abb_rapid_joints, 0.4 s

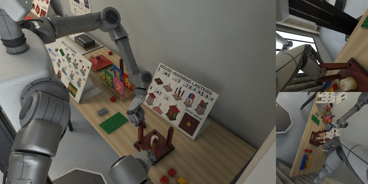R joints -46 54 43 136 -93 65 104, 289 -432 333, 42 -31 -85, 37 92 -15, 104, tips 9 -10 133, 25 112 135, 7 113 135, -11 113 131. L joints 89 23 -126 91 3 35 -1, 444 -120 189, 9 -59 -80, 99 15 0, 5, tips 16 -36 134, 17 -65 135, 7 -48 68, -12 -46 60. Torso joints 864. Base. Camera 61 -699 1031, 40 63 -67, 85 -53 1
T_ROB_R: MoveAbsJ [-46.1,53.5,42.8,135.5,-92.8,65.2,103.9], vmax, fine, tool0;
T_ROB_R: g_MoveTo 103.7;
T_ROB_R: Set_thumb [8.8,-10.0,133.1];
T_ROB_R: Set_index [24.9,112.3,134.9];
T_ROB_R: Set_middle [6.5,112.7,135.3];
T_ROB_R: Set_ring [-11.4,113.1,131.3];
T_ROB_L: MoveAbsJ [88.9,22.5,-126.4,90.6,3.5,35.0,-1.1], vmax, fine, tool0;
T_ROB_L: g_MoveTo 5.0;
T_ROB_L: Set_thumb [16.2,-35.7,133.6];
T_ROB_L: Set_index [17.1,-65.2,135.1];
T_ROB_L: Set_middle [7.4,-48.5,67.6];
T_ROB_L: Set_ring [-11.6,-46.3,60.1];
Set_torso [864.2];
Set_base [0.0,0.0,0.0];

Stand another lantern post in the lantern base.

T_ROB_R: Set_thumb [8.8,-9.9,133.1];
T_ROB_R: Set_index [24.9,112.2,134.9];
T_ROB_L: MoveAbsJ [87.6,22.5,-126.2,89.8,4.2,35.5,-1.0], vmax, fine, tool0;
T_ROB_L: g_MoveTo 0.0;
T_ROB_L: Set_thumb [18.9,-62.2,123.0];
T_ROB_L: Set_index [21.8,-39.6,124.2];
T_ROB_L: Set_middle [7.4,-48.5,67.5];
T_ROB_L: Set_ring [-11.6,-46.3,60.0];
